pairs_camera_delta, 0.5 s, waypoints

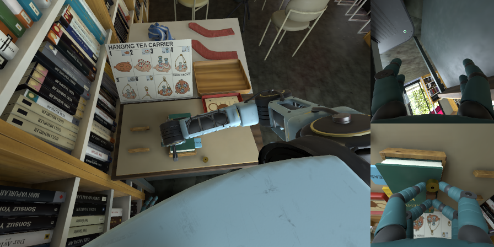R -55 69 709, -6 18 98, -98 15 -9, 20, tips 18 -17 131, 19 19 131, -19 6 127, -19 -6 127. L -137 426 770, 52 -14 84, -30 -95 2, 112, tips 19 66 131, 19 -66 131, -19 -66 131, -19 66 131. Base. Head -27 60. Camera 1529, 0 -50 -87

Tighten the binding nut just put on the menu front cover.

R: position x=+16 y=+8 z=-5 rotation rx=+0.2 ry=+35.1 rz=+61.3 grip=-14 thumb thumb_x=+0 thumb_y=+13 thumb_z=-5 index index_x=+0 index_y=-21 index_z=-8 middle middle_x=+0 middle_y=-7 middle_z=-3 ring ring_x=+0 ring_y=+7 ring_z=-3 | L: position x=+0 y=+0 z=+0 rotation rx=+0.1 ry=+0.0 rz=+0.0 | base forward=+0 left=+0 turn_left=+0.0 | head pan=+0.0 tilt=-0.1
